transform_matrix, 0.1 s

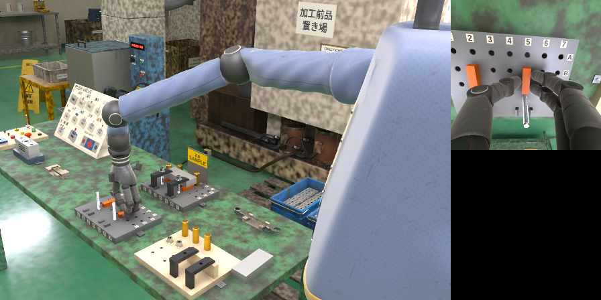R 918 -304 30, -5 1 -100, -95 32 5, 17, tips 0 -20 176, 15 20 178, -15 20 178. Base. Camera 49 773 825, 38 -84 -38, -90 -42 4
matrix: -0.318 -0.947 -0.051 0.918 -0.948 0.317 0.010 -0.304 0.007 0.052 -0.999 0.030; gripper: 0.017; thumb: 0.000 -0.020 0.176; index: 0.015 0.020 0.178; middle: -0.015 0.020 0.178
base: 0.000 0.000 0.000

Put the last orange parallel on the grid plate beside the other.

matrix: -0.318 -0.947 -0.052 0.917 -0.948 0.318 0.010 -0.304 0.007 0.052 -0.999 0.044; gripper: 0.019; thumb: 0.000 -0.021 0.176
